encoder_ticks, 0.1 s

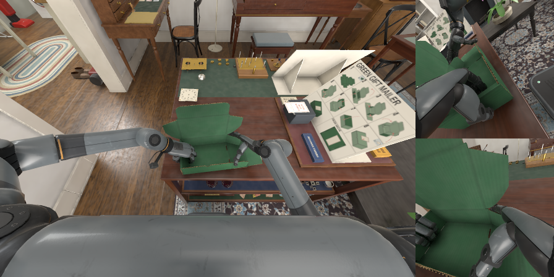R joints -13 22 -16 118 47 -58 29, 439 -106 853, -18 71 -68, 98 7 -19, 96, tips 17 -37 106, 32 131 106, 6 131 108, -21 131 104. L joints 43 67 -81 103 -81 30 126, 394 107 831, 0 3 -100, -16 99 3, 30, tips 16 -22 123, 25 -68 124, 6 -70 125, -14 -68 121. Torso joints 722. Base. Head 0 58. Camera 118 1 1468, 53 0 -85, 0 -100 0
1895,2297,1867,3391,2586,1384,2382,96,17,-37,106,32,131,106,6,131,108,-21,131,104,2540,2809,1131,3222,1122,2387,3480,30,16,-22,123,25,-68,124,6,-70,125,-14,-68,121,722,0,0,2048,2049,2707

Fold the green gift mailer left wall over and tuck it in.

1891,2295,1865,3385,2588,1398,2367,96,11,-33,109,32,130,107,6,131,108,-20,130,104,2524,2804,1138,3209,1144,2386,3441,12,17,-34,121,25,-63,123,6,-67,124,-14,-66,120,722,0,0,2048,2049,2707
